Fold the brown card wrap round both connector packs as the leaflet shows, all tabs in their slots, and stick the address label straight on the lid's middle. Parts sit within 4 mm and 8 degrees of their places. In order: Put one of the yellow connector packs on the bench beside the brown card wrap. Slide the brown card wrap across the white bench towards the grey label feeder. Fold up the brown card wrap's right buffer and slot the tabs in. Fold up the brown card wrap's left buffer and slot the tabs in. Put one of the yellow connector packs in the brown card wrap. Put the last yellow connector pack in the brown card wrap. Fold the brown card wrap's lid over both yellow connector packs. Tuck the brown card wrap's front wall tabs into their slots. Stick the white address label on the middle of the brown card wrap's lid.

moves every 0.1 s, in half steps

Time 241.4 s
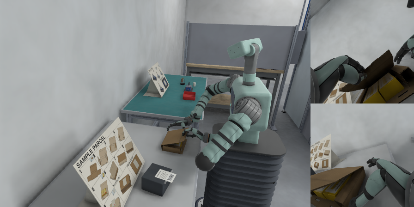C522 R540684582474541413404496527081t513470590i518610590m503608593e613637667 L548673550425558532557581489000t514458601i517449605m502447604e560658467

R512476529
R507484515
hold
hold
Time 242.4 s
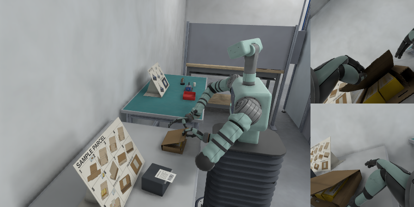C522 R541681586474541412404496527081t513478598i518600599m503602598e616634670 L548673550425558532557581489000t514458601i517449605m502447604e560658467

Ri500490505
Rt499506502
hold
hold
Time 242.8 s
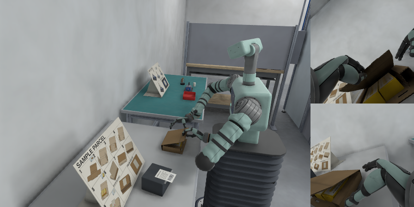C522 R541681586474541412404496527081t513489603i518590604m503590605e616634670 L548673550425558532557581489000t514458601i517449605m502447604e560658467

R497494500505494504500t500505501i500494501m500494500
R494492499512490509500t500511501i500489501m500488500
R492488499518486514500t500515501i500488501m500488500
R489486499521480517500t500514501i500488500m500488500
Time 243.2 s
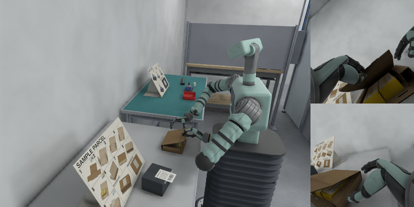C522 R540680586477546414403488519068t513499604i518580605m504580605e614632670 L548673550425558532557581489000t514458601i517449605m502447604e560658467

R488486497522478519500t500505500i500497500m500498500
R489486499523480517500t501517500i500489500m500494500
R490486497523480517500t500503500i500497500
R489486499525480519500t500509500i500494500
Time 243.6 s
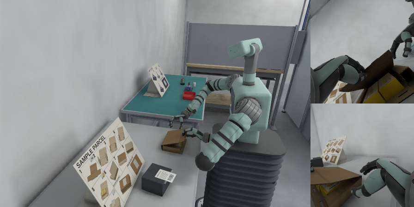C522 R537678586484558420404473500046t513513605i518570605m504573605e611629670 L548673550425558532557581489000t514458601i517449605m502447604e560658467

R488486497525480519500t500495500i500501500m500497500
R489486496523478517500
R491488494522478519500t500495500m500499500
R488490494522480519500
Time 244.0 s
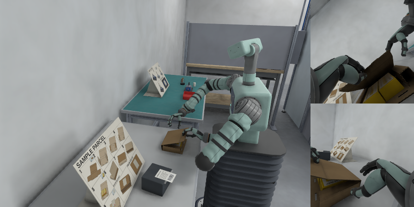C522 R534676586487569429410461479049t513509605i518570605m504571605e609628670 L548673550425558532557581489000t514458601i517449605m502447604e560658467

R488490491523480517500
R490490490523480517500e481496495
R489492489522480519500e482500493
R489494486522480519500e480504490
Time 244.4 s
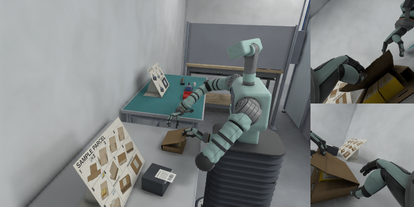C522 R532675585487579440421455459050t513508605i518570605m504571605e606629668 L548673550425558532557581489000t514458601i517449605m502447604e560658467

R489496483523480517500
R489500483525480519500
R488502481525478519500
R488502481523478517500
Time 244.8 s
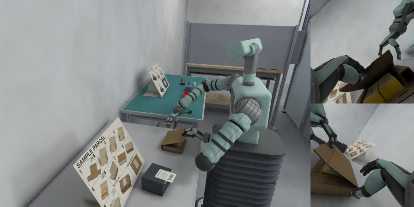C522 R529676582483586452436454439050t513508605i518570605m504571605e600629666 L548673550425558532557581489000t514458601i517449605m502447604e560658467

R489506479523480517500
R490512480521482517500
R492518483515486513500
R496524488510492507500
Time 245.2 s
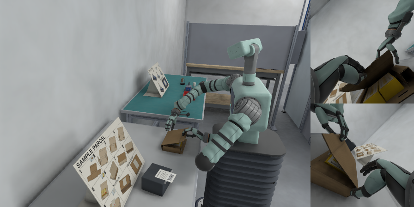C522 R526679578478590463451457424050t513508605i518570605m504571605e595630662 L548673550425558532557581489000t514458601i517449605m502447604e560658467

R500516493
hold
hold
hold
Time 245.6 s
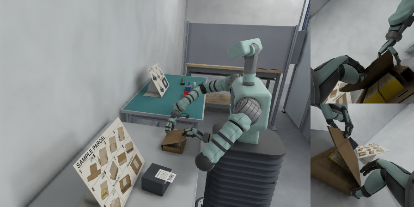C522 R526682577478591464452458423050t513508605i518570605m504571605e595631661 L548673550425558532557581489000t514458601i517449605m502447604e560658467

R506500498 L503504498
R508504497 L503510498t504478485i500514494m501508497
R506504498 L502508499t501492496i500505498m500503499
R503504498 L502502499t500501500i500499500m500499500
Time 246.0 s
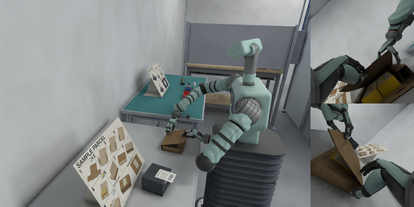C522 R527683577478591464452458423050t513508605i518570605m504571605e595632661 L548675550425557532557581489000t513458601i518449605m502447604e561659467

Lt500501500i499499500
R502500499 Lt501501500i499498500m500498500
R502502499 L503498498t501501499i500498500m500497500
R502502499 L509498496t500507500i500494500m500494500
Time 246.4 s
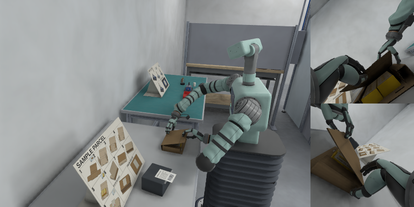C522 R527683577478591464452458423051t513508605i518571605m504571605e595632661 L549675549425558532558581489004t514461602i517446605m502444604e561659467

R502504499 L520498493t500521501i500488500m500488500
L528498491t499526503i500484501m501484501e511508501
R503506498i500498500 L530496490t499526503i500482501m501482501
R502508499 L527496492t499522501i500483500m501483500
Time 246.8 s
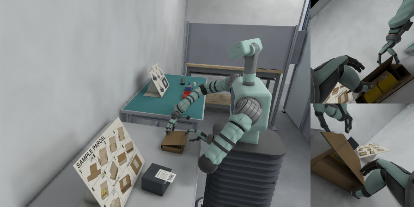C522 R527684577478590464452457423051t513508605i517572605m504571605e596633660 L554675548425558532558581489048t513488605i517428606m503426605e563661467

R500508497 L510488503498506491500t500515500i500490499m500490500
Ri500497500 L491478512494510482500i500497500m500496500
R500508497 L482474516493512478500i500501500m500501500
R499510498i501497500 L482476519495514476500i500501500m500502500e461466502
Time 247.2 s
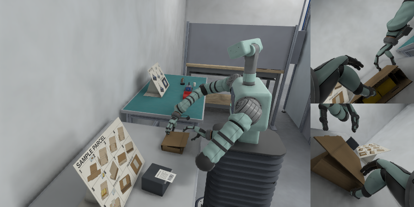C522 R527684577477590463453457423051t513508605i517572605m504571604e596634660 L553671551436569535567572481066t513499604i517422606m503420605e560658466

R500510500i501496500 L480488530494510472500e468476517
R502512499 L474502542491502469500m500501500e480492530
R502514499m499499502 L473512541490500467500
L476512531491500472500
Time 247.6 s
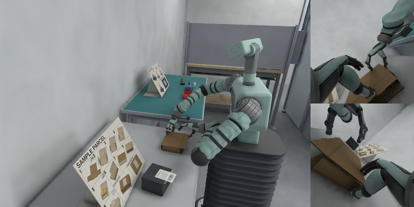C522 R527685577477590463453456423051t513508605i518572605m504572604e596635660 L549672558453582532580555476065t513499604i517422605m503421605e555654471

L487506515495500484500
L495500504
Ri500496500m500497502
Ri500495500
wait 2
Ri499496501m500497503
L499498498
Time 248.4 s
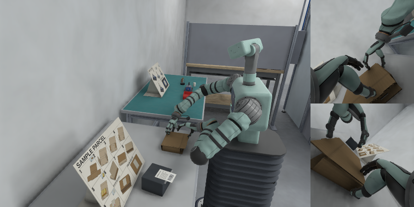C522 R527685577476590463453456424051t513508605i518571605m503572605e597635660 L547674561459586530583549475065t513499604i517422605m503421605e554654473

Rm500496502
hold
Ri500497499
hold
L497502500
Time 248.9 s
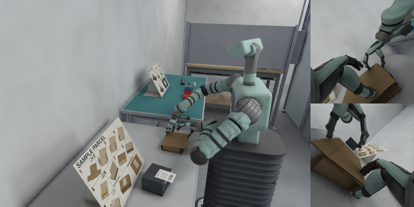C522 R527684577476590463453456424050t513508605i518569605m503571606e597635660 L547674561459586530583549475065t513499604i517422605m503421605e554654473

L493510500
Rm500496501 L493516500
L496518498
Ri500499500 L496520498e496496501
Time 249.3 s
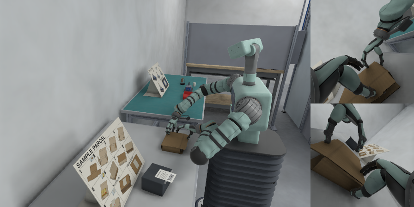C522 R527684577476590463453456424050t513508605i518569605m503572606e597635660 L546677561459586530583549475065t513499604i517422605m503421605e554654473

Rm500495501 L494522499e496494501
L494522499e497496500
L492520499
R498516497i500499500m500495500 L490518500t500503500
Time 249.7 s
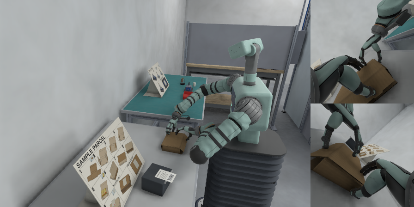C522 R527684577476590463453456424050t513508605i518569605m504571605e597635660 L545681561459586530584549475064t513498604i517422605m503421605e553653473

Ri500500501 L488518501t499503500
Ri500501500 L488516501500500500500
L490514500
Rm499495501 L492512499
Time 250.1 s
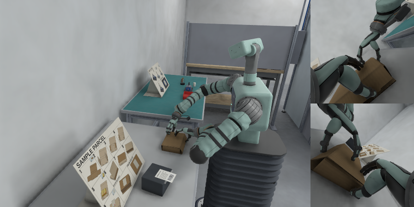C522 R527684577476590462453456424050t513508605i518570605m504571605e597635660 L544684562460586530584548474067t513501604i517422605m503421605e553653473

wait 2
L494502499t498499500
hold
L493502500
L490504500t498498500
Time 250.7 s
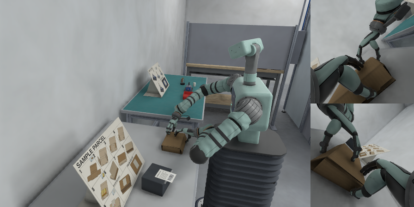C522 R527684577476590462453456424050t513508605i518570605m504571605e597635660 L544684562460586530584548474067t513501604i517422605m503421605e553653473

L490504500
Rm499494502 L490502500t498497501
L488500501t498496501
Ri500501501 L488500501
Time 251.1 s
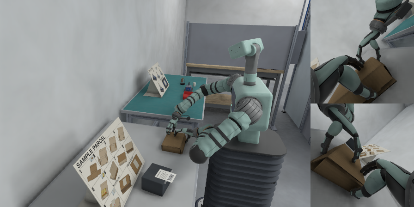C522 R527684577476590462453456424050t513508605i518570605m504571605e597635660 L543684562460586530584548474069t513503604i517422605m503421605e552652473

L490500500t498494501
L490498500
Rm498495502 L490498500t498492501
L490498500
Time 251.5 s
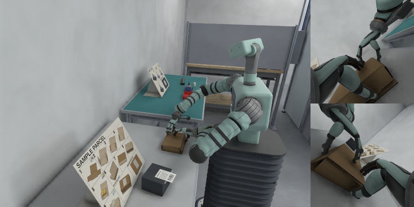C522 R527684577476590462453456424051t513508605i518571606m504571605e597635660 L542684562460586530584548474070t513504604i517422605m503421605e552652473

Lt499491501
R497516500i500499500m500493501 Lt499490500
Ri500499499 Lt500490500
Ri500498499m500492500 Lt500489500
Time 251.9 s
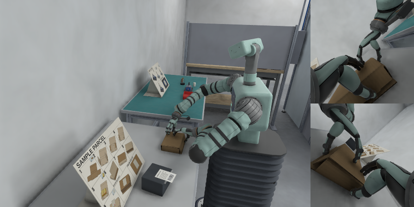C522 R527684577476590463453456424052t513508605i518571606m502572606e597635660 L542684562459586530584548474068t512502604i517422605m503421605e552652473

hold
L492498499t500490501
R499516498m501492500 L490498497501498502500
R502516499i501499500m501491500
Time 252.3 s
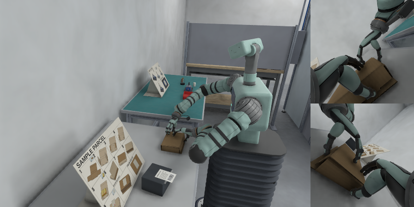C522 R527684577476590463453456424051t513508605i518571605m502572605e597635660 L541684562459586530584548475066t513500604i517422605m503421605e552652473

R502518499 L492498499t500490501
R503518498
Ri500498500m501490500 L493496500
R503516498 L493496500
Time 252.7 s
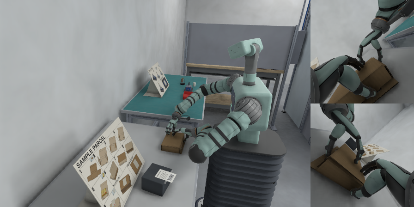C522 R527685577476589462453455424052t513508605i518571605m502573605e597635660 L540684562459586530584548475066t513500604i517422605m503421605e552652473

hold
Rm502489500
Lt499490501
Rm502488500
Ri500497500m502488499
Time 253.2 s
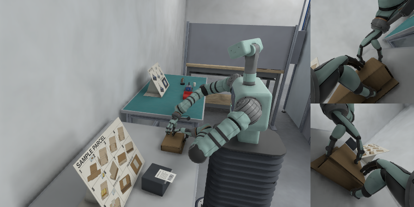C522 R527684577476589462453455424052t513508605i518571605m503573605e597635660 L540684562459586530584549475066t513500605i517422605m503421605e552652473

L494494499
Rm502487499
L496498498
Ri499497501 L497500500t500489500e492494503
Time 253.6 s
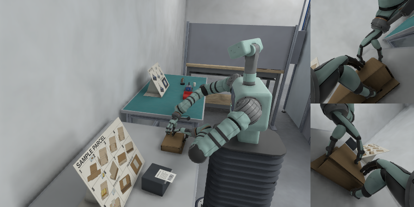C522 R527684577476590462453455424051t513508605i518571605m503572605e597635660 L540684562459586530584548475066t513500605i517422605m503421605e552651473

Rm502487499 L497502500e492494503
L499502498e498498501
Rm501486499 L500500497e502500499
L502498499e502502499
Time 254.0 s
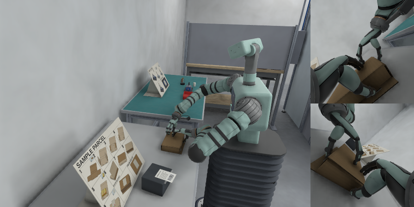C522 R527684577476590462453455424051t513508605i518571606m503572605e597635660 L540685562459586530584549475064t513497605i517422605m503420605e551651473

L503498498
L503498498500500500500t499495501i500498500m500499500
Rm502486499 L503496498t499497501
L503496498499500498500t499499501i500498500
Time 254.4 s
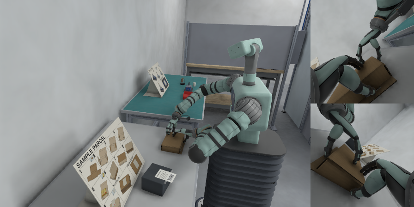C522 R527684577476589462453455424051t513508605i518570606m503572605e597635660 L541685562459586530584549475064t513497605i517421605m503420605e552652473

Ri499497500m502485499 L503498498498500494500t499499500
Ri499498499 L502500499498500491500t499500500
L499500498497500490500
Ri500498499 L497502500496500488500t499500500
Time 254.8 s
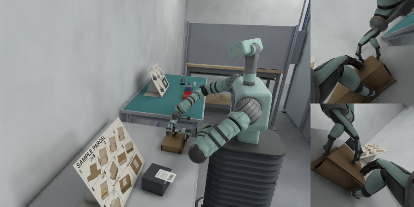C522 R527684577476590462453455424050t513508605i517569605m504571605e597635660 L542685562465589528587543474067t512498605i518420605m504418605e552651473

L497502500497500490500t500501500
Rm501485498 L500500500t500502500m500502501
Ri500499500m500485498 L506492498501500502500t501503499m500503501
Ri500500501 L514482495503500508500
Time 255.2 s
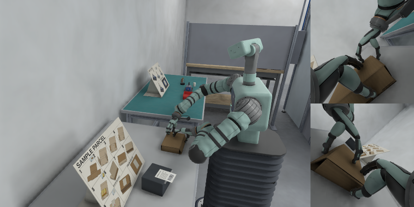C522 R527684576476589462453455424050t513508605i517569605m504571605e597635660 L542684561465589528587542474070t512502605i518420605m504419605e552652473

L520470493504500512500t501501500e507508500
Rm500485499 L519472495503500510500m500499500
Ri501501500 L510486497m500499500
hold
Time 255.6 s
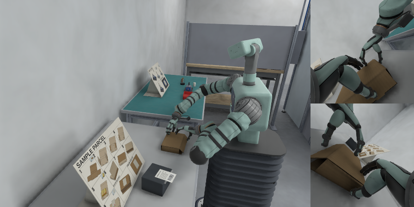C522 R527684576476590462453455424050t513508605i518570605m504571605e597635660 L545680560460587529585547475070t513502605i518420605m504419605e553653473

hold
hold
Ri500501500
L500498500
L501500502
hold
L500498500
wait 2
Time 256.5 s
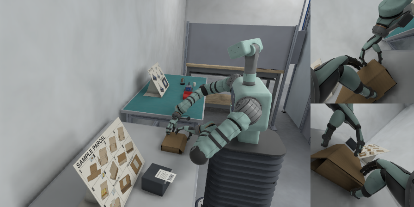C522 R527684576476590462453455424051t513508605i518571605m504571605e597635660 L545680561460587529585547475070t513502605i518420605m504419605e553653473

L502502499500502503500
Rm500484499 L502506499501502504500t500493501i500505501m500503500
L499510498t500499500i500502500m500502500
L494512499t500495500i500504500m500502500
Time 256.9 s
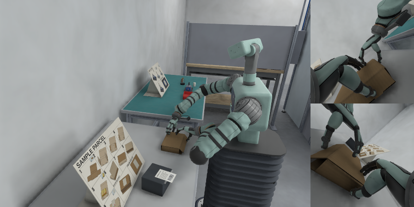C522 R527684576476590462453455424051t513508605i518571605m503571605e597635660 L545681561459586530584549475066t513500605i517422606m504420605e553653473

L493512500t500485500i500510500m500505500
L494512502t500501500i500499500m500501500
L494510502t500503499
L492508503t500506499m500498500
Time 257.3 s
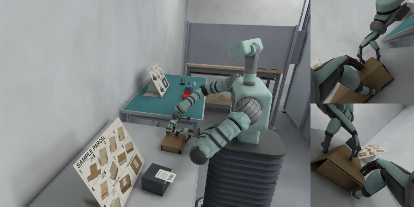C522 R527684576476590462453455424051t513508605i518571605m503571605e597635660 L544684561459586530584549475061t513497605i518424606m504423605e553653473

R501518502 L491506502t500504499
Rm501484499 L491502502e490490503
L491500502
L490498503t499500500
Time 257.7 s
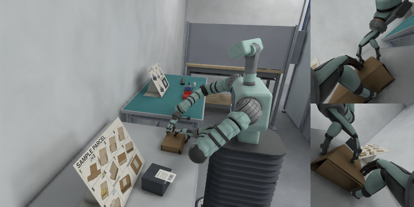C522 R527684576476589462453455424051t513508605i518571605m503571605e597635660 L542685561459586530584548474068t513502604i518422606m504422605e552652473

Rm501484498 L490498503
L491500502t499497500
L491498502t499495501
L491496502
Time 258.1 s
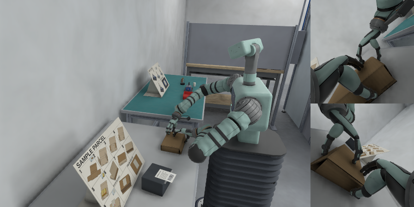C522 R527684577476589462453455424050t513508605i518571605m503571605e597635660 L541685562460586530584548474069t513504604i518422606m504422605e551651473

L494494502t498494501
L494494502t498492501
Lt499491501
L496494501t499491501
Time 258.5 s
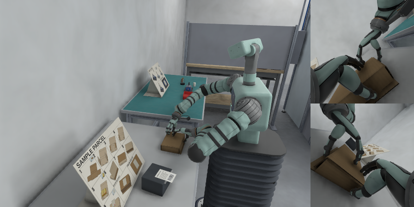C522 R527684576476589462453455424050t513508605i518571605m503570605e597635660 L540684562460586530584548474069t512504604i518422606m504422605e551651473

Lt499490501
Rm502485499
Lt499491500
Lt500491500
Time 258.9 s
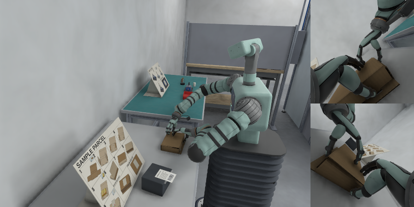C522 R527684577476589462453455424050t513508605i518571605m504571605e597635660 L540684562459586530584548474066t512500604i518422606m504422605e551651473

hold
hold
Rm501485498 L499498498501502502500
L499500498
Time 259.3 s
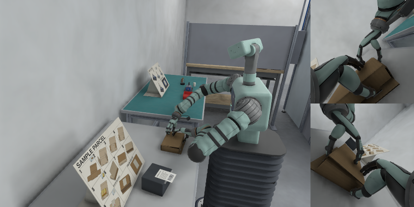C522 R527684577476589462453455424051t513508605i518571605m504571605e597635660 L540684562459586530583549474064t513499604i518422606m504422605e550650473

L499502498500502500500
Ri500499500 L500502500t499494501
L500502500t499495501
hold
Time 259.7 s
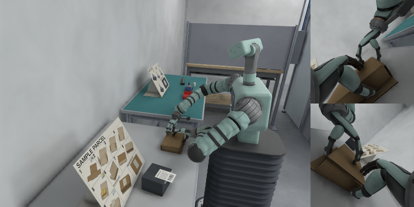C522 R527684577476589462453455424050t513508605i518571605m504571605e597635660 L540685562460586531583549473063t513498605i518422606m504422605e550650473

L499500498499500496500
Rm500485499 L497502500498500491500t499496500
L496502501497500490500t499497500
L496504501496500488500m499502501
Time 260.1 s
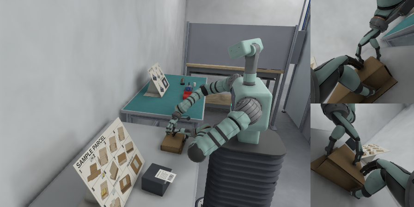C522 R527684577476590463453455424050t513508605i518571605m503571605e597635660 L540685562463588530585545473063t512497605i518422606m504420605e550650473

L496506501496500488500t500498500
L496508501497500490500t500499500m499503501
Lm499504502
Rm502485499 L497508500498500494500t500501500m499505502
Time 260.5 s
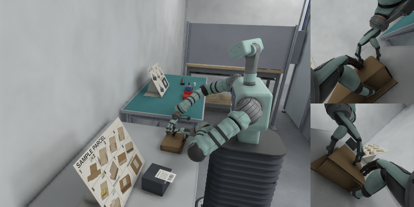C522 R527684577476589463453455424050t513508605i518571605m502571605e597635660 L540685562467590529587541472063t512497605i518422606m504419604e550649473

hold
Lt501502500m499506502
Lt501502500
L499510498500502500500m498507502e496494501
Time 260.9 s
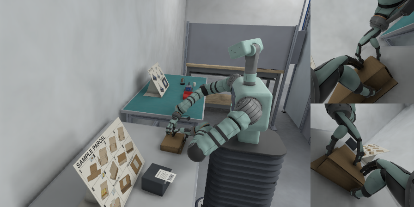C522 R527684577476589463453455424051t513508605i518571605m503571605e597635660 L540685562467590528587541472065t513498605i518422606m504419605e550649473

L500508497501502502500
L500506497501500502500m498508501
L502506496502500503500
Rm502485498 L503504498502500503500m499508500
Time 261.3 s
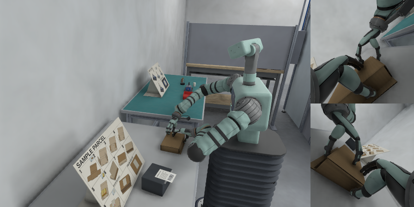C522 R527684577476589462453455424050t513508605i518571605m504571605e597635660 L541685562462588530584546472066t513500605i518422606m503420606e550649473

L502502499501500502500t500499500m500503500
L500502497t500493500i500503500m501502499
hold
L502502499498500494500t500493500i500504500
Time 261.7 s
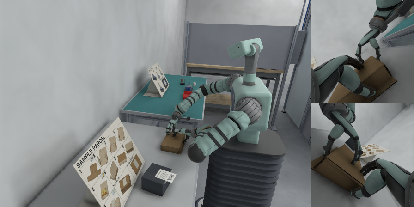C522 R527684577476589462453455424050t513508605i518570605m505570605e597635660 L541685562462588530584546472063t513498604i517424606m504419605e550650472

Rm500486499 L500502500497500490500t500493500m500503500
L500502500497500490500t500493500i500503500m500505500
L500504500497500490500
Rm500486500 Lt500496500i500502500
